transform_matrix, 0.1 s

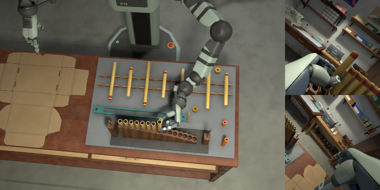R 489 -278 534, 0 0 -100, 100 0 0, 60, tips 13 -11 103, 13 88 104, 5 37 63, -9 34 56. L 693 181 221, 57 -82 1, -82 -57 0, 6, tips 13 -25 104, 13 -51 106, 5 -38 52, -8 -36 47. Base. Camera 1064 211 1664, -33 -8 -94, -10 99 -5
right matrix: 0.000 1.000 -0.003 0.489 1.000 0.000 0.000 -0.278 0.000 -0.003 -1.000 0.534; gripper: 0.060; thumb: 0.013 -0.011 0.103; index: 0.013 0.088 0.104; middle: 0.005 0.037 0.063; ring: -0.009 0.034 0.056
left matrix: -0.003 -0.822 0.569 0.693 0.007 -0.569 -0.822 0.181 1.000 0.002 0.008 0.221; gripper: 0.006; thumb: 0.013 -0.025 0.104; index: 0.013 -0.051 0.106; middle: 0.005 -0.038 0.052; ring: -0.008 -0.036 0.047
base: 0.000 0.000 0.000

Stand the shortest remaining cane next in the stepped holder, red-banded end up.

right matrix: 0.000 1.000 -0.003 0.488 1.000 0.000 0.001 -0.278 0.001 -0.003 -1.000 0.534; thumb: 0.013 -0.010 0.103; index: 0.013 0.089 0.104; middle: 0.005 0.037 0.062
left matrix: -0.002 -0.822 0.570 0.694 0.007 -0.570 -0.822 0.180 1.000 0.003 0.007 0.216; gripper: 0.000; thumb: 0.014 -0.034 0.102; index: 0.014 -0.041 0.103
